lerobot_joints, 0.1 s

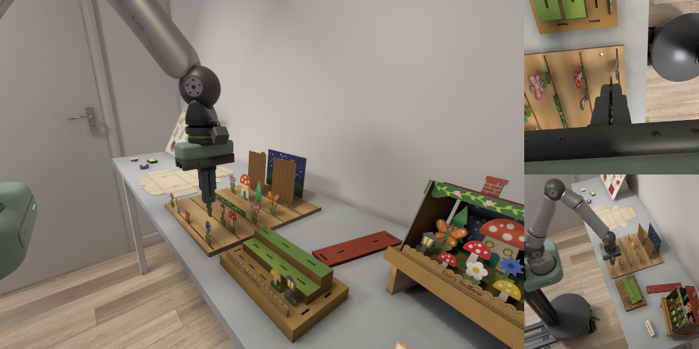R joints -10 31 -33 120 28 37 48, 451 -129 111, 0 0 -100, -100 1 0, 2. Torso joints 554. Base. Camera 251 -586 315, 58 76 -30, 80 -61 -1
{"j1.pos": -10.1, "j2.pos": 30.5, "j3.pos": -33.0, "j4.pos": 120.3, "j5.pos": 27.7, "j6.pos": 36.9, "j7.pos": 48.5, "grip.pos": 1, "t1.pos": 553.7, "forward.pos": 0.0, "left.pos": 0.0, "turn_left.pos": 0.0}

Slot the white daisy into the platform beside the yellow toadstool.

{"j1.pos": -2.7, "j2.pos": 33.1, "j3.pos": -32.3, "j4.pos": 116.2, "j5.pos": 28.0, "j6.pos": 38.5, "j7.pos": 42.5, "grip.pos": 0, "t1.pos": 553.7, "forward.pos": -0.2, "left.pos": 0.0, "turn_left.pos": 0.0}
